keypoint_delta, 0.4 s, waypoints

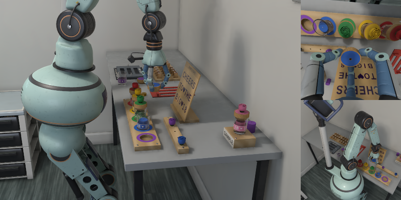R 19 445 1279, 1 100 1, 30 -2 96, 42, tips 0 -30 146, 25 15 146, -24 15 146. Base. Camera 594, 0 37 93, 100 -1 0

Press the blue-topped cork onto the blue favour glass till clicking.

R467515412503498512493500485t500527487i469480481m530478480 B500500500
